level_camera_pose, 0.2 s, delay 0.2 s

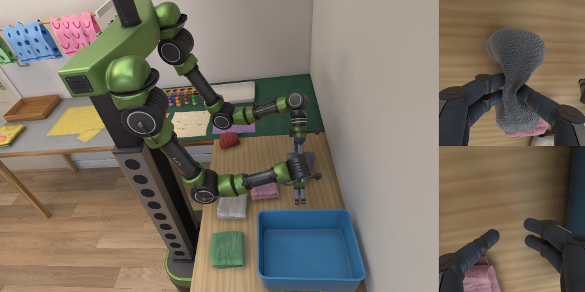R 159 990 741, 3 100 -8, -9 -7 -99, 30, tips 0 -24 146, 12 23 147, -12 23 147. L 196 931 919, -1 99 -11, -10 -11 -99, 8, tips 0 12 144, 12 -14 146, -12 -13 145. Base. Camera 1062, -11 66 74, 99 17 0
R540747435503600492491493401030t500500500i500500500m500500500 L549733480499599489490489401008t500500500i500500500m500500500 B500500500

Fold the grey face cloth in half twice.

R540747435503600492491493401031 L549737480499599487490487401000t500494498i500505498m500505498
